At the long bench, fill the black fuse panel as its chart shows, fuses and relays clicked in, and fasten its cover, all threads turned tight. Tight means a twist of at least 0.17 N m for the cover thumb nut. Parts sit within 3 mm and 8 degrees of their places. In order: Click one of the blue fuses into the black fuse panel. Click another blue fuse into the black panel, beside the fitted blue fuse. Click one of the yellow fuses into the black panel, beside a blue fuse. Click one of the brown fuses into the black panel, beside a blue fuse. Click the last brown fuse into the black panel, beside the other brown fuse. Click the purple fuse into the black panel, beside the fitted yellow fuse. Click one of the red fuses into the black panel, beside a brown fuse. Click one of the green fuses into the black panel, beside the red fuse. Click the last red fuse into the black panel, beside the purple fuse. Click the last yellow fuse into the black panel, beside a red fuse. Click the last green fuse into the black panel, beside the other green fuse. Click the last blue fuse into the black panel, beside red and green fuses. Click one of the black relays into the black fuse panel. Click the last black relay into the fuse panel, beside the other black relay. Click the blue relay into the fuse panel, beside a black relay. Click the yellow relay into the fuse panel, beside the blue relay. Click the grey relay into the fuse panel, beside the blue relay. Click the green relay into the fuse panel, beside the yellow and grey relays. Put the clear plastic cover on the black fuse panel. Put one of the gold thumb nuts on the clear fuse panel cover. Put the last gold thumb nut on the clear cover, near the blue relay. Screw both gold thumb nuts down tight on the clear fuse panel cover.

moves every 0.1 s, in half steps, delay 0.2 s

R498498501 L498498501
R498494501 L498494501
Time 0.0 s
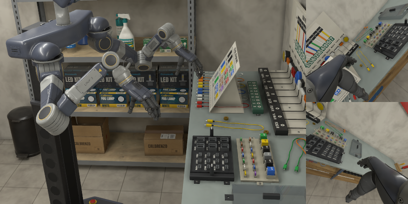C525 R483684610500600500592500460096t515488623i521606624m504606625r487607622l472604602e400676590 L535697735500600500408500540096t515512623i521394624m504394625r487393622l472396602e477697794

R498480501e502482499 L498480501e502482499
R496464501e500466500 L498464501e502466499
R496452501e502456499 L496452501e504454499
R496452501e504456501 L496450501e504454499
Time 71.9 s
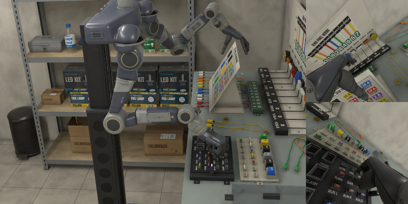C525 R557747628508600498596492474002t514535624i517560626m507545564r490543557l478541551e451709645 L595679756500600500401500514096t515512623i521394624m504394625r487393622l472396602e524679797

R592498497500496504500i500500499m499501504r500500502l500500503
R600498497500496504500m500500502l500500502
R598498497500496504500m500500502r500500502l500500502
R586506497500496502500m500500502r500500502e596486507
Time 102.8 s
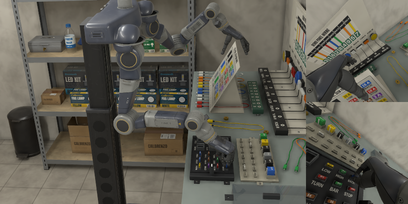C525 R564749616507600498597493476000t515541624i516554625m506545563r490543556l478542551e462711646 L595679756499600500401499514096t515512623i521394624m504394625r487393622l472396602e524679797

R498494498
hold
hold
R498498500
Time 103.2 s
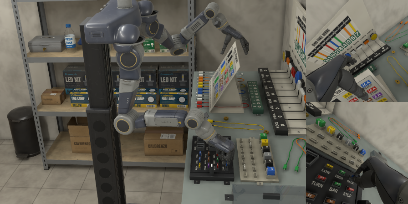C525 R564748616507600498597493476000t515541624i516554625m506545563r490543556l478542551e462711646 L595679756500600500401500514096t515512623i521394624m504394625r487393622l472396602e524679797

hold
R498500500
R498504498
R498506498
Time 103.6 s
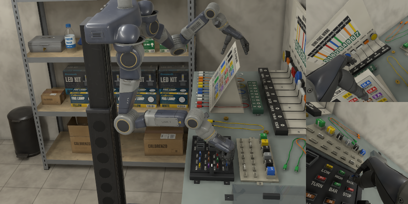C525 R564747616507600498597493476000t515541624i516554625m506545563r490543556l478542551e462711646 L595679756499600500401500514096t515512623i521394624m504394625r487393622l472396602e524679797

R498508498
R496512500
R494514500
R494518500
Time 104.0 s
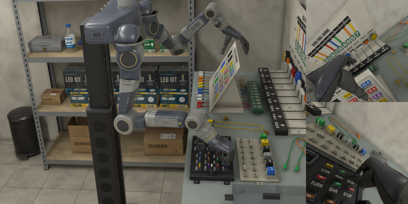C525 R564749616507600498597492476000t515541624i516554625m506545563r490543556l478542551e462711646 L595679756500600500401500514096t515512623i521394624m504394625r487393622l472396602e524679797

R494522500
R494520498
hold
hold
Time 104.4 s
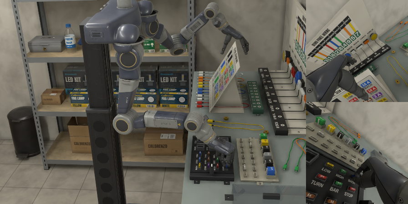C525 R564750616508600498597491476000t515541624i516554625m506545563r490543556l478542551e461711646 L594679757500600500401500514096t515512623i521394624m504394625r487393622l472396602e524679797

hold
R496508500500500500500t502511496i502488495
R498502498t500499500i500499500
R498498498t500499500i500502500
R498492498t500498500i500503500
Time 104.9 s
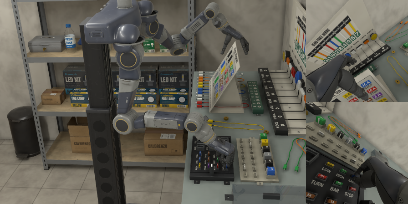C525 R564751616509600498597491476000t515540624i516554625m506545563r490543556l478542551e461711646 L595679757500600500401500514096t515512623i521394624m504394625r487393622l472396602e524679797

R496482500500498500500t500497500i499503500
R498472500500496500500t500494500i499505500m500500502r500499502l500499501
R502462502500494502500m500499505r500497503l501497503
R510454506500494502500m500499504r500498506l500498505
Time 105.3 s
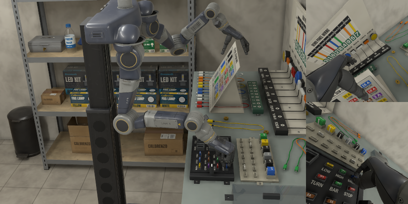C525 R564750616508600498597492476000t515538624i516557626m506545563r490543556l478542551e461711646 L595679756499600500401499514096t515512623i521394624m504394625r487393622l472396602e524679797

R533460519502492502500m500499507r500499504
R555472530502492502500l500500503
R559484534500492502500m500500505r500501504l500501503
R551490530500492502500
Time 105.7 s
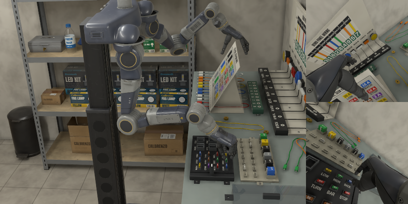C525 R567741618507600499598493482005t515532624i515561626m506544568r490540561l478539555e467712646 L595679756500600500401500514096t515512623i521394624m504394625r487393622l472396602e524679797

R537494523500494502500m500500502r500500502l501500502
R525496515r500500502
R510498508r500499501l501500501
R502498502l500500501
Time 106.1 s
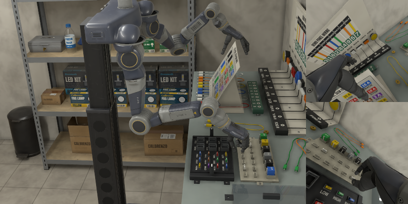C525 R579738624505600499599495487005t515532624i515562626m506543573r490541565l478540558e478712645 L595679756499600500401500514096t515512623i521394624m504394625r487393622l472396602e524679797

Rr500499501
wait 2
Rt500495501i500506501m500500504
Rt500482502i499521502m499504521
Rt500467501i505534501m498527543
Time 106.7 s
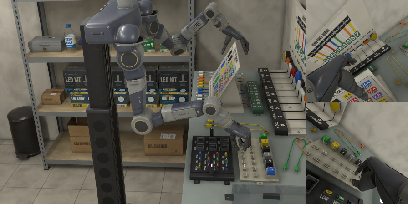C525 R581738626505600499599495487005t515532624i515562626m506543574r490540566l479539559e480711645 L595679756500600500401500514096t515512623i521394624m504394625r487393622l472396602e524679797

Rt500462498i507535498m498553545
Rt501471496i507525496m500558529
Ri505512497m502537509
Rm502518500
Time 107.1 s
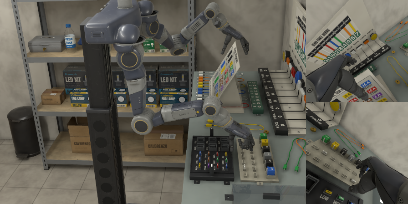C525 R581738625505600499599495487061t515503626i519593627m504565616r490540566l479539559e480711645 L595679756500600500401500514096t515512623i521394624m504394625r487393622l472396602e524679797

Rm501506500
hold
R500500500t500513502i500490501m500491500
R506500504t500518502i500485501m500488500
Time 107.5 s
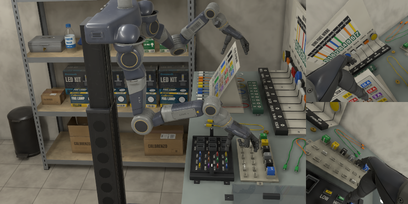C525 R581738625505600499599495487096t515488623i524605624m506605625r490540566l479539559e480711645 L595679756500600500401500514096t515512623i521394624m504394625r487393622l472396602e524679797

R514500510t499517501i500486500m500488500
R525500515t499512500i500489500m500488500
R535500521t500512500i500488500m500488500
R543502527t500509500i500487500m500488500
